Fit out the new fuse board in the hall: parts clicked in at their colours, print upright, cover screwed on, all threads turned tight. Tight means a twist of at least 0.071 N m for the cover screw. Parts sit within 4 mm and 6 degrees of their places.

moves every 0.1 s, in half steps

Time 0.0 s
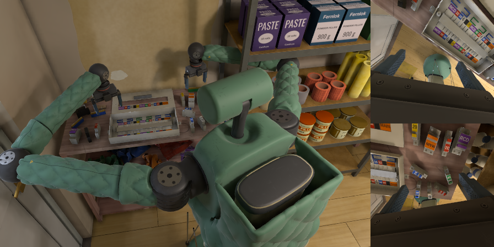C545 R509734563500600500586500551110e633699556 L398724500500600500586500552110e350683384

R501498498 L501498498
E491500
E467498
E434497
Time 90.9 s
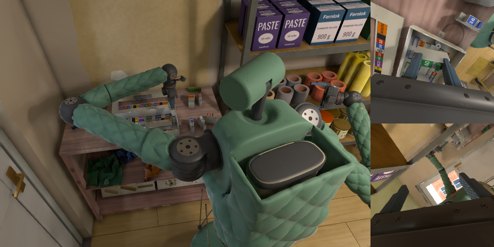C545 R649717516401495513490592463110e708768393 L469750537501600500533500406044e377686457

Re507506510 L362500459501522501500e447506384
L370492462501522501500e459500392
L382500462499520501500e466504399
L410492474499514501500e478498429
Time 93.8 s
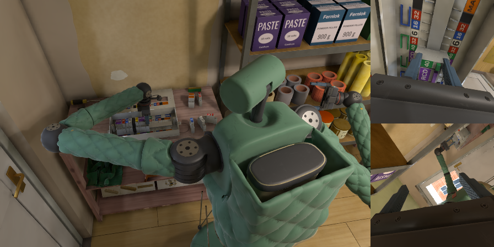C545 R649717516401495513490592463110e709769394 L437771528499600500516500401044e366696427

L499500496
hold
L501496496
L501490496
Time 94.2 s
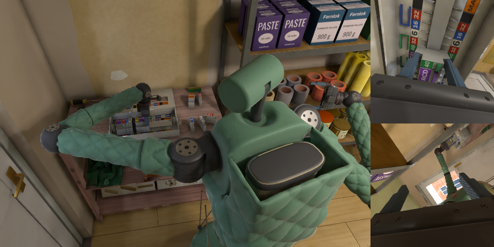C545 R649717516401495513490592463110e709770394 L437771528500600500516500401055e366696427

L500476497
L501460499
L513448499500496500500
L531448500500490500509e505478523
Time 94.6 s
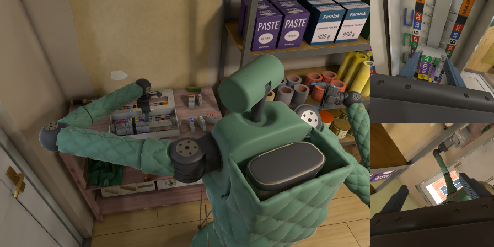C545 R649717516401495513490592463110e708769393 L439763528500600500518500402055e366694427

L566464505500476500500e514484551
Re503504506 L600484508500462500500e522496577
L626498508500454500500e532510595
L639496510501450499500e541506608
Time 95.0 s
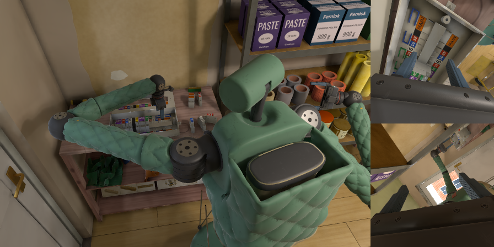C545 R649716516401495513490592463110e708769393 L461760530499600500544500410064e370692440

L641498510501448499500
L639500507500448497500
L641496510500448497500e564512617
L640498508500448497500e577512618
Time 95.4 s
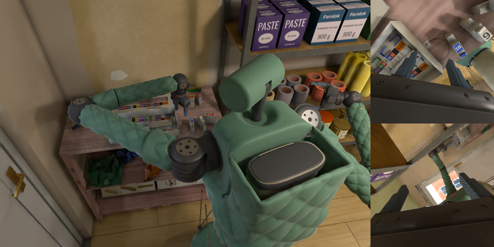C545 R649717516401495513490592463110e708769393 L490760533500600500574500432064e381694464

Re504498504 L637498508500448500500e580514612
L637498508501448499500e585514610
L630500507501450499500
L620494508501454499500
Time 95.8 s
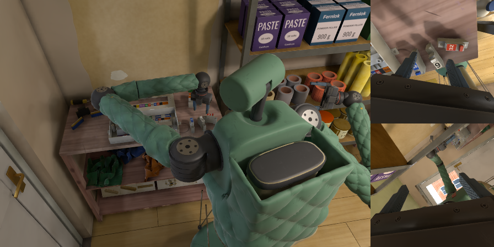C545 R649717516401495513490592463110e708769393 L519760535500600501593500464064e399696487

L590498504501466499500
L558498502501478499500
L524498499501488499500
L506498497
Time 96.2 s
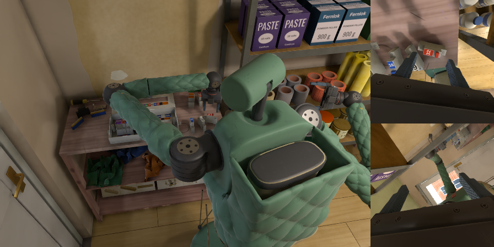C545 R649717516401495513490592463110e708769393 L530760536500600501598500478064e410699497

hold
hold
L501512501499502499500
L504530504497502500500
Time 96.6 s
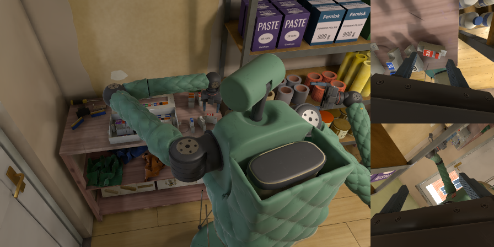C545 R649717516401495513490592463110e708769393 L530762536501600501597500477064e410699497

L500548503e511526506
L499554499500500500493e508526503
L497540497
L499520496500500500468
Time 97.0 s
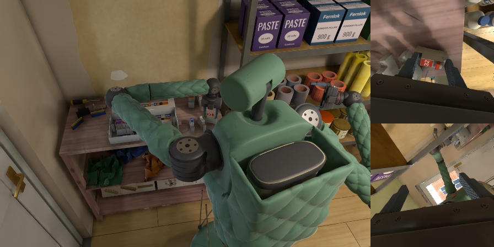C545 R649717516401495513490592463110e708769393 L530772537500600500597500477047e411704497

L499504499
hold
hold
L499496499
L500480497
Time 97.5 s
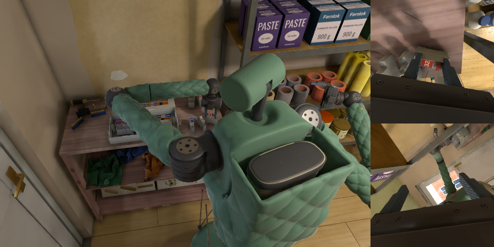C545 R649717516401495513490592463110e708769393 L530772537500600500597500477044e411705497

L500454497
L497416497
L492392497500502500500
L470406495500512500500e478444486
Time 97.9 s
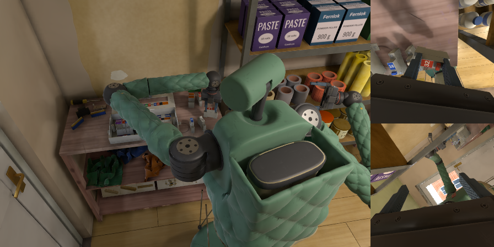C545 R649717516401495513490592463110e708769393 L530757537500600500597500477044e410697497

L441440491500522500500
L401470488500538500500
L371488486500550500500
L356498484500554500500e408496394
